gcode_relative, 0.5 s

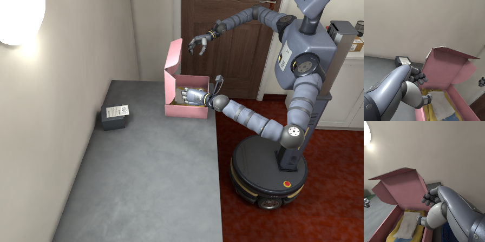R 566 -174 1017, 17 84 -51, 98 -12 13, 35, tips 15 22 124, 21 72 125, 4 72 125, -13 73 122, -27 74 109. L 578 188 1018, 11 -85 -51, -99 -5 -13, 35, tips 15 -22 124, 21 -72 126, 4 -72 125, -12 -72 122, -28 -74 109. Base. Camera 581 1270 1879, 3 -71 -70, -100 -5 1

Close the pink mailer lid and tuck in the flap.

T1 G91 G1 X30.6 Y-23.6 Z20.6 A2.4 B1.9 C8.1 S39.1
T1 M100 (thumb) -0.2 -2.2 0.0
T1 M100 (index) 0.0 1.6 0.0
T1 M100 (middle) 0.0 2.1 0.0
T1 M100 (ring) -0.1 1.6 0.1
T1 M100 (little) 0.2 2.8 0.0
T2 G91 G1 X31.6 Y24.3 Z18.0 A-2.0 B2.5 C-7.8 S39.3
T2 M100 (thumb) -0.2 2.3 0.0
T2 M100 (index) 0.0 -2.1 0.0
T2 M100 (middle) 0.0 -2.1 0.0
T2 M100 (ring) 0.0 -2.1 0.0
T2 M100 (little) -0.1 -2.7 0.0
